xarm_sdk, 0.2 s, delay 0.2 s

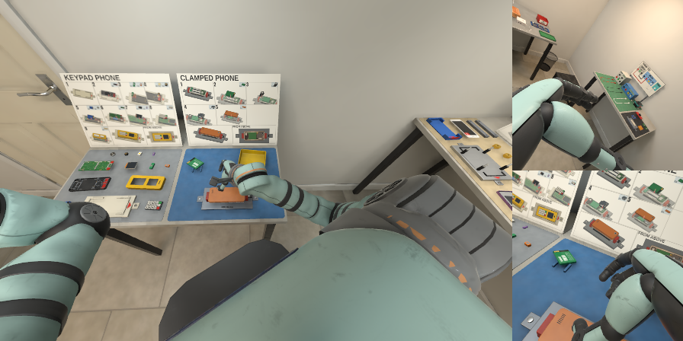R 397 -98 971, 25 48 -84, 89 -46 0, 37, tips 13 5 97, 13 73 97, 5 36 61. L 353 491 1366, 74 66 -17, 68 -70 21, 81, tips 13 10 103, 18 -89 104, 3 -89 105. Base. Head -31 53. Camera 77 -38 1458, 48 -31 -82, -51 -86 2
right.set_servo_cartesian([397.1, -97.9, 971.2, -179.7, -32.9, 62.6])
right.set_gripper_position(387)
right.move_thumb(13.1, 5.4, 96.7)
right.move_index(13.0, 73.0, 97.3)
right.move_middle(5.1, 36.4, 61.2)
left.set_servo_cartesian([353.4, 490.6, 1366.2, 128.5, -74.2, 94.3])
left.set_gripper_position(850)
left.move_thumb(12.7, 10.3, 103.3)
left.move_index(17.8, -89.0, 104.3)
left.move_middle(3.4, -89.5, 105.3)
base.move(0.0, 0.0, 0.0)
head.move(-30.8, 52.9)

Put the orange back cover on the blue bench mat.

right.set_servo_cartesian([367.3, -109.4, 942.3, -180.1, -22.4, 60.4])
right.set_gripper_position(428)
right.move_thumb(13.1, 2.3, 99.2)
right.move_index(13.0, 76.6, 99.8)
right.move_middle(5.1, 36.4, 61.1)
left.set_servo_cartesian([353.6, 491.0, 1366.0, 128.5, -74.2, 94.2])
